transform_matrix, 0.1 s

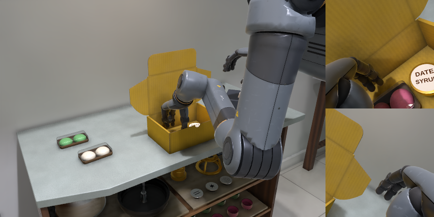R 520 -1 196, 29 26 -92, 89 28 36, 66, tips 17 5 124, 27 88 125, 6 88 125, -16 89 121. L 477 249 46, 0 -1 -100, -98 -20 1, 67, tips 17 -5 124, 27 -88 125, 6 -89 125, -13 -40 66. Base. Camera -350 587 522, 86 -30 -41, -34 -94 -2
right matrix: -0.353 0.890 0.288 0.520 0.923 0.282 0.260 -0.001 0.150 0.358 -0.922 0.196; gripper: 0.066; thumb: 0.017 0.005 0.124; index: 0.027 0.088 0.125; middle: 0.006 0.088 0.125; ring: -0.016 0.089 0.121
left matrix: 0.205 -0.979 -0.005 0.477 -0.979 -0.205 -0.009 0.249 0.008 0.006 -1.000 0.046; gripper: 0.067; thumb: 0.017 -0.005 0.124; index: 0.027 -0.088 0.125; middle: 0.006 -0.089 0.125; ring: -0.013 -0.040 0.066
base: 0.000 0.000 0.000

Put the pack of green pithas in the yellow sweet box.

right matrix: -0.353 0.890 0.288 0.519 0.923 0.282 0.260 -0.001 0.151 0.358 -0.922 0.196; thumb: 0.017 0.005 0.123; middle: 0.006 0.089 0.125; ring: -0.017 0.088 0.121
left matrix: 0.205 -0.979 -0.007 0.475 -0.979 -0.205 -0.009 0.251 0.008 0.009 -1.000 0.089; gripper: 0.071; thumb: 0.017 -0.002 0.124; index: 0.027 -0.091 0.125; middle: 0.006 -0.092 0.125; ring: -0.013 -0.040 0.067
